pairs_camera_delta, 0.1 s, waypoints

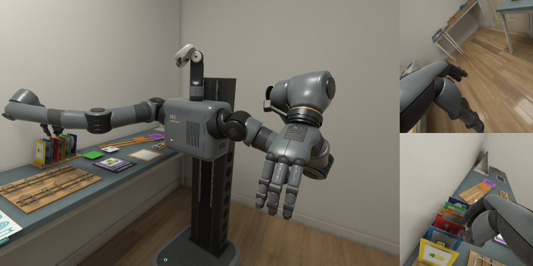R -743 -2 998, -27 87 40, 52 -22 82, 14, tips 17 32 123, 25 62 125, 6 63 125, -13 40 67. L 154 114 396, -3 96 27, 60 -20 78, 96, tips 17 13 122, 29 -106 123, 6 -107 125, -18 -107 121. Base. Camera 1257, 3 -96 -27

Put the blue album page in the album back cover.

R: position x=-13 y=+20 z=+5 rotation rx=+0.5 ry=+0.4 rz=+0.3 grip=-7 thumb thumb_x=+0 thumb_y=+6 thumb_z=-1 index index_x=+0 index_y=-3 index_z=+0 middle middle_x=+0 middle_y=-3 middle_z=-1 ring ring_x=+0 ring_y=+0 ring_z=+0 | L: position x=+1 y=+0 z=+0 | base forward=+0 left=+0 turn_left=+0.0
